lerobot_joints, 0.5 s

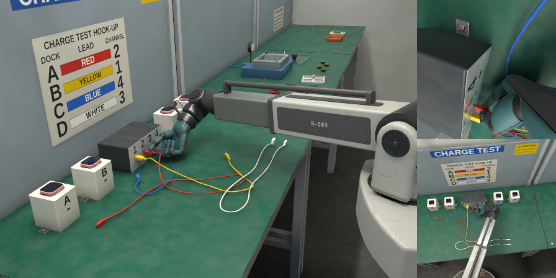R joints 39 82 208 53 -87 84, 710 -283 45, 62 79 1, -1 2 -100, 0, tips 14 42 121, 16 61 122, 7 33 71, -8 29 64, -17 31 57. Torso joints 568. Base. Camera 337 856 590, 15 -90 -40, -99 -15 -3
{"j1.pos": 39.4, "j2.pos": 82.3, "j3.pos": 207.7, "j4.pos": 53.4, "j5.pos": -87.0, "j6.pos": 84.0, "grip.pos": 0, "thumb_x.pos": 14.2, "thumb_y.pos": 42.3, "thumb_z.pos": 121.0, "index_x.pos": 16.2, "index_y.pos": 60.5, "index_z.pos": 122.0, "middle_x.pos": 6.6, "middle_y.pos": 32.6, "middle_z.pos": 70.6, "ring_x.pos": -7.6, "ring_y.pos": 29.2, "ring_z.pos": 64.3, "little_x.pos": -16.9, "little_y.pos": 31.1, "little_z.pos": 56.8, "t1.pos": 567.9, "forward.pos": 0.0, "left.pos": 0.0, "turn_left.pos": 0.0}

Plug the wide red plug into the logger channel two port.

{"j1.pos": 38.8, "j2.pos": 82.8, "j3.pos": 205.7, "j4.pos": 51.6, "j5.pos": -85.2, "j6.pos": 85.0, "grip.pos": 0, "thumb_x.pos": 18.7, "thumb_y.pos": 67.8, "thumb_z.pos": 107.5, "index_x.pos": 20.7, "index_y.pos": 33.0, "index_z.pos": 111.0, "middle_x.pos": 6.6, "middle_y.pos": 32.5, "middle_z.pos": 69.8, "ring_x.pos": -7.9, "ring_y.pos": 29.5, "ring_z.pos": 63.0, "little_x.pos": -16.2, "little_y.pos": 31.1, "little_z.pos": 57.2, "t1.pos": 568.0, "forward.pos": 0.1, "left.pos": -0.1, "turn_left.pos": 0.0}
